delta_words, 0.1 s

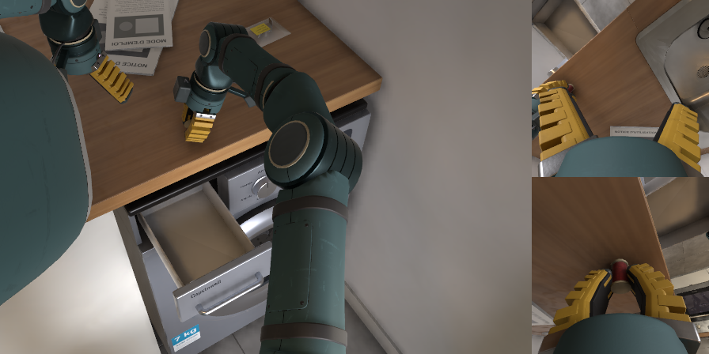R -117 765 720, -34 94 -7, 21 0 -98, 18. L -271 625 662, 0 100 0, -98 0 22, 87. Camera 995, 2 79 62, 100 -3 0

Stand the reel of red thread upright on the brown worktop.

R down 1 tipaway 0 open 32 L right 0 open 1
